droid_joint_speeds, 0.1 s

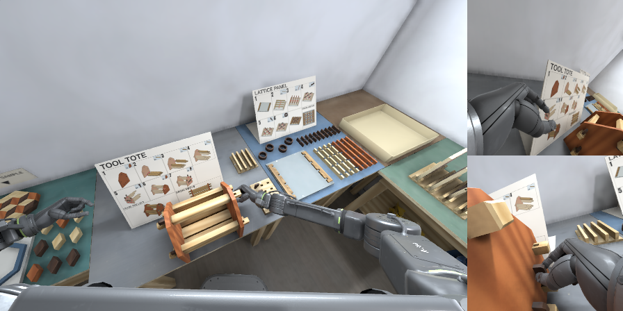R joints 36 34 -86 82 17 6 98, 437 15 73, -19 83 -52, 97 23 0, 0, tips 13 30 104, 15 45 106, 6 37 54, -8 34 50, -17 32 45. L joints -24 82 -29 66 15 69 125, 332 484 200, 7 -94 -32, -99 -11 9, 8, tips 12 -25 105, 13 -53 105, 5 -36 62, -8 -33 56, -18 -33 50. Torso joints 923. Base. Camera 129 3 737, 63 1 -78, 2 -100 0

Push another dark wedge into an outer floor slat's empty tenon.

[-0.01, 0.00, 0.01, 0.00, -0.01, 0.01, 0.00, 1.00, 0.000, 0.000, 0.000, 0.000, 0.000, 0.000, 0.000, 0.000, 0.000, 0.000, 0.000, 0.000, 0.000, 0.000, 0.000, -0.02, 0.01, 0.00, 0.01, 0.02, 0.00, -0.01, 0.91, 0.000, 0.000, 0.000, 0.000, 0.000, 0.000, 0.000, 0.000, 0.000, 0.000, 0.000, 0.000, 0.000, 0.000, 0.000, 0.000, 0.000, 0.000, 0.00]
